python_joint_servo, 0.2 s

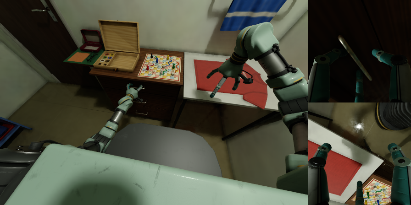R joints 72 38 -53 92 141 -155 22, 536 -259 307, 0 0 -100, 0 100 0, 142, tips 0 -82 147, 71 41 147, -71 41 147. L joints 15 14 -12 79 1 -26 31, 661 266 65, 94 1 -35, -35 0 -94, 70, tips 0 43 147, 37 -21 147, -37 -22 147. Torso joints 267. Base. Head 10 55. Camera 96 12 709, 56 10 -82, 17 -98 0
right.servo_j([1.257, 0.659, -0.923, 1.602, 2.464, -2.705, 0.385])
right.gripper.move(0.142)
right.move_thumb(0.000, -0.082, 0.147)
right.move_index(0.071, 0.041, 0.147)
right.move_middle(-0.071, 0.041, 0.147)
left.servo_j([0.261, 0.245, -0.211, 1.374, 0.011, -0.461, 0.537])
left.gripper.move(0.070)
left.move_thumb(0.000, 0.043, 0.147)
left.move_index(0.037, -0.021, 0.147)
left.move_middle(-0.037, -0.022, 0.147)
torso.move(0.267)
base.move(0.000, 0.000, 0.000)
head.move(0.174, 0.960)

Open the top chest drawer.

left.servo_j([0.269, 0.244, -0.212, 1.359, 0.010, -0.454, 0.535])
left.move_thumb(0.000, 0.042, 0.147)
left.move_index(0.037, -0.022, 0.147)
